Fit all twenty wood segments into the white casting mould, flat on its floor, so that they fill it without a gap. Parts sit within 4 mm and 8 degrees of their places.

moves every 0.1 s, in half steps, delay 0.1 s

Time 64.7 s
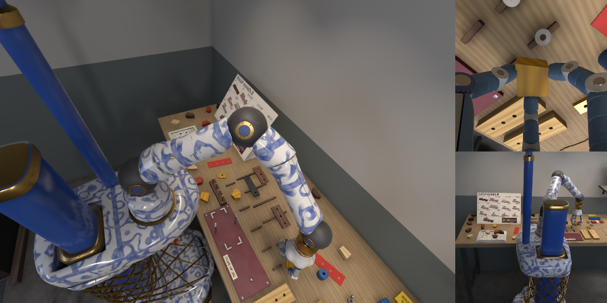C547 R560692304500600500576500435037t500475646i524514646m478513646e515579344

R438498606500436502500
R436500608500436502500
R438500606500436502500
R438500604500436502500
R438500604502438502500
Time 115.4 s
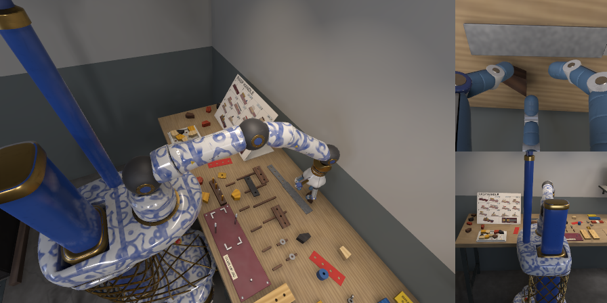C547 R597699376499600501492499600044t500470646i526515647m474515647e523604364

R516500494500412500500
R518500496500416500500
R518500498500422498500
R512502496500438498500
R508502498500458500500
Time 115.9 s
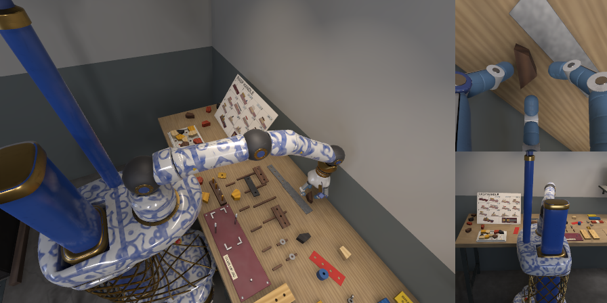C547 R601699374499600500425499566044t500470646i526515647m474515647e526610359

R506500498500476500500
R502500500
hold
hold
hold
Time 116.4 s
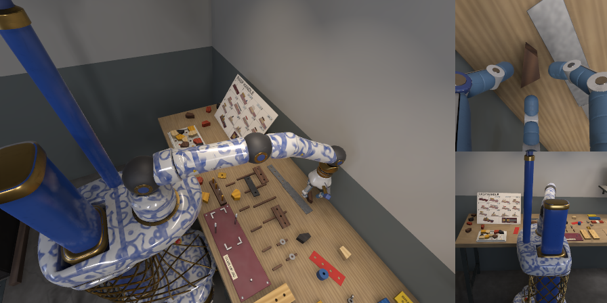C547 R602699374499600500416499554044t500470646i526515647m474515647e526612358

R500510500500492500500t500504500i496497500m505497500
R500520500500486500500
R500522500500488500500t500504500i496497500
R500516500t500504500i496498500m505497500
Rt500504500i496498500m505497500
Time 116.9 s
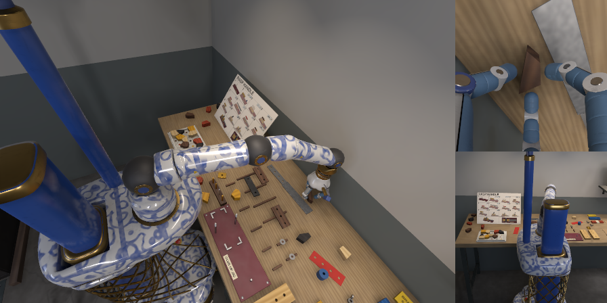C547 R602703374499600500412499547033t500475646i522512647m479512647e527615358

Rt500504500i496498500m505497500
Rt500504500i496498500m505497500
Rt500504500i496498500m505497500
Rt500504500i496498500m505497500
Rt500499500i498499500m501499499
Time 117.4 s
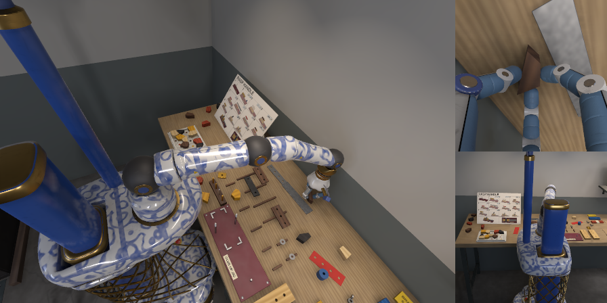C547 R602703374499600500412499548022t500480647i517510647m485509647e527615358

R498498500t500503499i496497498m505497497
R488486506500504500500t500506497i492495495m509495495
R472470516500512500500t500509496i491494495m509494495
R444456528500524500500e470396532
R420452538500534500500i493495496m507495496e454380542
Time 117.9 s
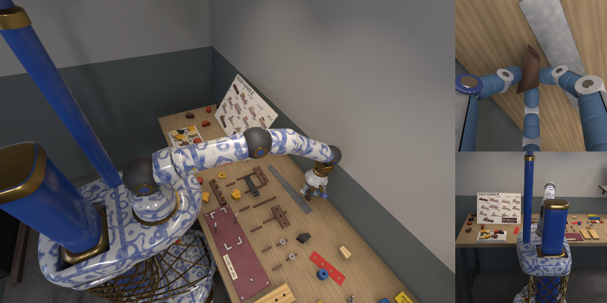C547 R596698377499600501417499556018t500480646i514509646m488508646e523601362

R404464548500540500500i493494496e446392546
R396482552500544502500e442414548
R394494554500546502500
R392498556500546502500
R392498556500546502500
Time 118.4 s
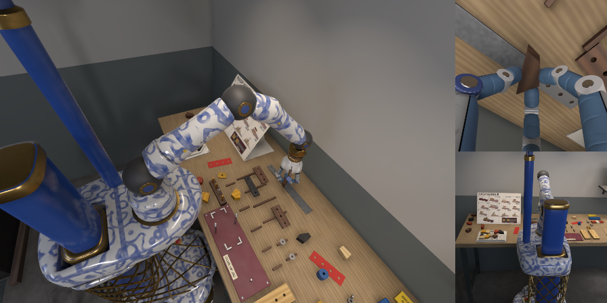C547 R571693389500600501442500581018t500480646i514509646m488508646e511581372

R394498554500546502500i494493497m506494497
R394500554500546502500
R394500554500544502500
R394500554500544502500e432476544
R396498554500546502500e428480544
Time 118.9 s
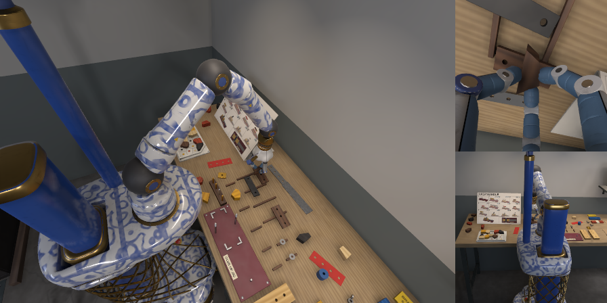C547 R542693404500600500481500598018t500480646i515509646m488507646e494569383

R394498554500546502500e428482540
R394500552500544502500e428486536
R394500554500544502500e424490534
R394500554500546502500
R396500554500546502500
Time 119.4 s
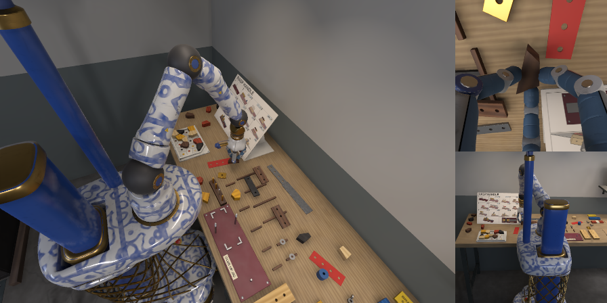C547 R513693418500600500523500597018t500480646i515509646m488507646e473565394

R396498552500544502500
R394498554500544502500i494493496m505494497
R394500554500546502500
R394500552500546500500
R394500552500546500500e410512512
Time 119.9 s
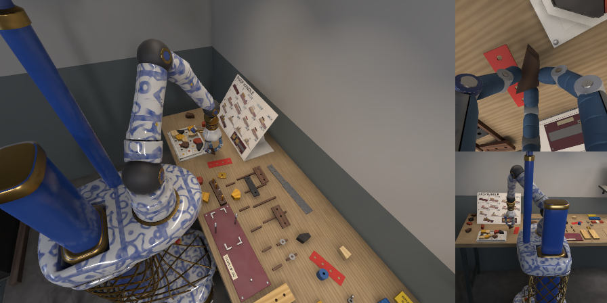C547 R485693432500600499562501579018t500480646i515508646m488507646e451564400

R396500552502546502500e410516510
R396500554502546502500e414520504
R394498554500546500500
R396498554500544500500i495493497m504494497
R398500550502544502500
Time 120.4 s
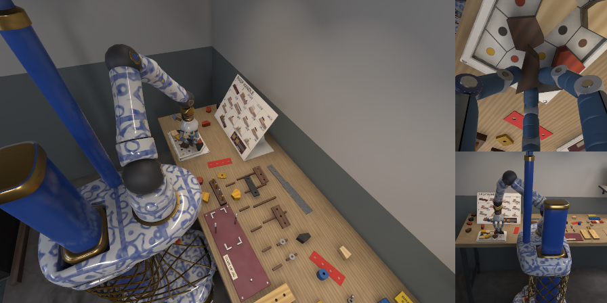C547 R456692447500600499589500546018t500480646i515508646m488507646e427569402

R404500548502542502500
R424500538500532502500
R448504526500522500500
R474506514502512500500
R492504504
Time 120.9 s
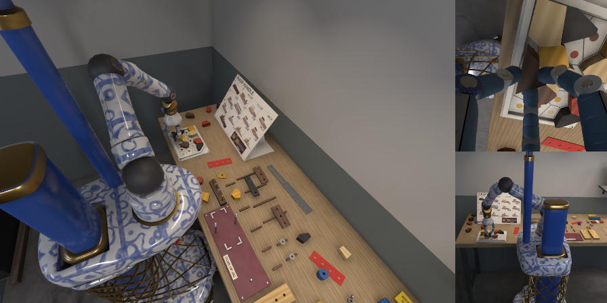C547 R436693457500600499599500517018t500480646i515508646m488507646e411577402

R500502500500502502500
hold
hold
hold
R502500498506498494500
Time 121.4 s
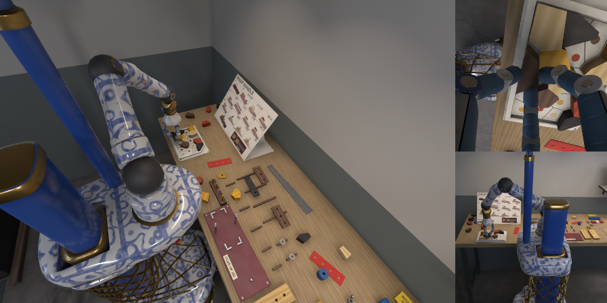C547 R436694457499600499599501516018t500480646i515508646m488507646e411577402

R502500498510498490500
R500502496510498492500
R500506498506500494500
R502512500502500496500
R502514500
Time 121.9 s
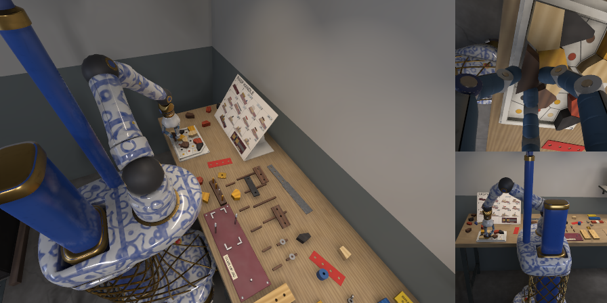C547 R437695457506600506598493517018t500480646i515508646m488507646e408576400

R500514500
R500516498
R500516500e494512506
R500514500
R500508500
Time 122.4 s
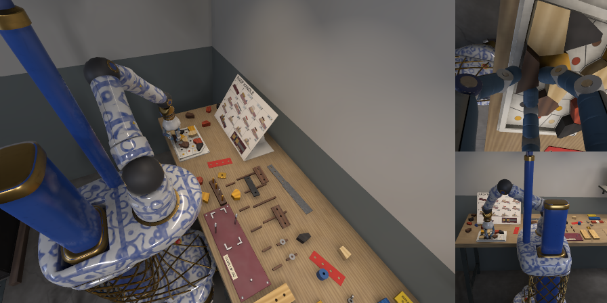C547 R437699457506600506598493517018t500480646i515508646m488507646e408579401

hold
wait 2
R500502498t500505498i498496498m502497499
R500504498t500499500i499500500m501500500
R500504500i501500500m499500500
R500500500t500499500i502501500m498501500
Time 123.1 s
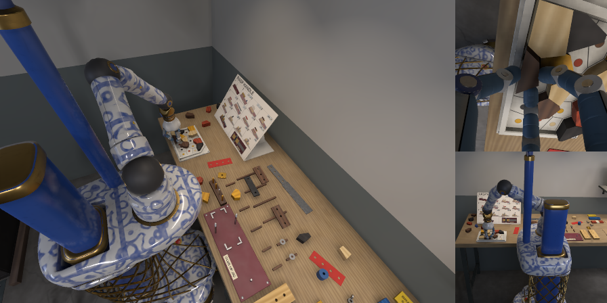C547 R437700457506600506598493517020t500478647i515508646m487507647e408580402

R500498500t500499500i503501500m498501500
R500494500t500498500i503502500m497501500
R500484500t500497500i503501500m498501500
R500478500t500499500i503502500m495503500
R502484504498492502500t500501500
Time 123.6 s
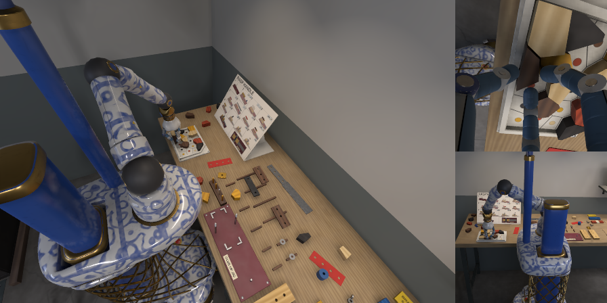C547 R437699457506600506598493517026t500476647i518510646m484508647e408579401

R502492510496480504500m496503500
R504496518496460504500
R504498524496442502500
R504498530494430502500
R504500532494426502500e532512522
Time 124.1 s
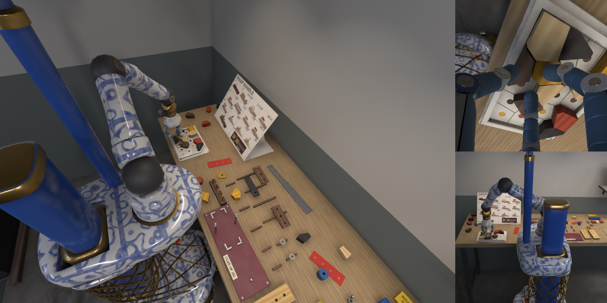C547 R437696460502600504590496544031t500477647i520511646m480512647e413578403

R504500534496424502500e528516522
R502498534496422500500e528516520
R502500532496422500500
R504500532498424500500
R504498530500428500500
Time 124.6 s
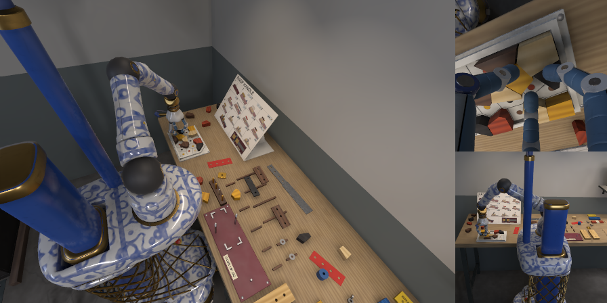C547 R438697470500600499532501595031t500477647i520511646m479512647e423582410

R502498526502436500500
R502500520502454500500
R500500512500472500500
R500500506500486500500
hold
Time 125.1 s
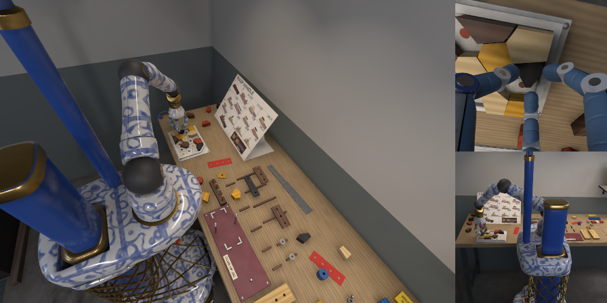C547 R438697475500600499489501599031t500477647i520511646m479512647e427584412

hold
hold
R502500498t500505500i496498501m504497500
R502504498i492496501
R500506500t500505500i496498500m504498500
R500506500t500505500i495497500m505498500
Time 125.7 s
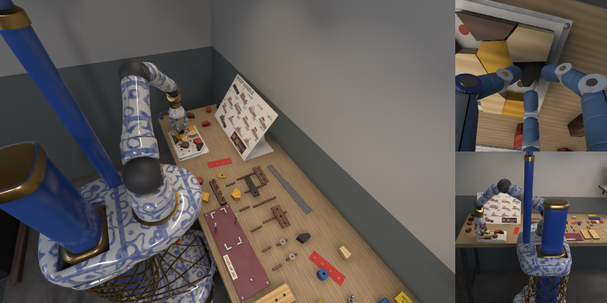C547 R438697475500600500487500599025t500480647i518510647m482510647e428584412

R500506500t500504500m505498500
R500508498t500502499i497498499m502499499
R500510500t500505498i492496497m506496497
R502510500t500501500i499500500m501499500
R502508500
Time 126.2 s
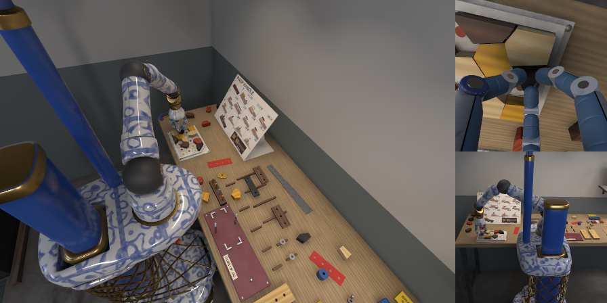C547 R438699476500600499487501599012t500486646i511506646m488507646e428586413

R500506500
R500504500
R500506500i502501501
R502506500t500499501i503501501
R506506502
R510506504t500498501
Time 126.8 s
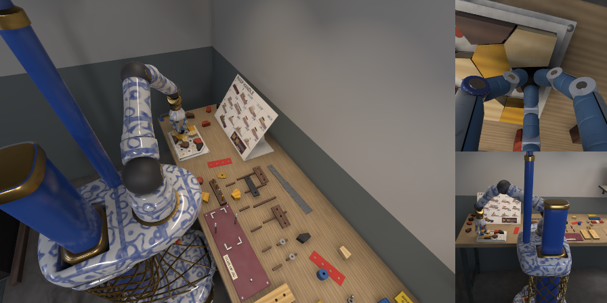C547 R439700476500600499487500599010t500487646i511506646m488507646e428586413

R514506504i503501501m499500501
R516506502500502500500
R518506500500506500500i502502501
R516506498500514500500t500497501i502502501
R514506498500522500500m498501501e494506502
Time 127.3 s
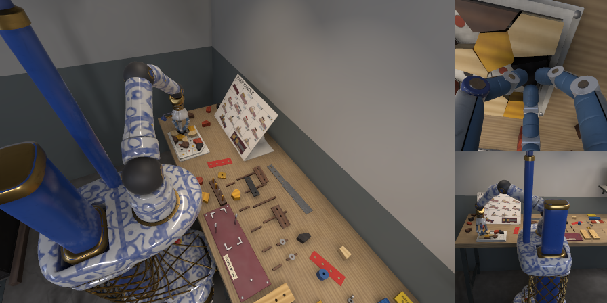C547 R442700476499600500490500600011t500487646i512507646m489506646e430587414

R512506498500534500500m498502501
R510506498500542500500t500497501
R506506498498540500500t500498502
R504506496498534500500t500498502i500502501m497501502
R502506498500520500500
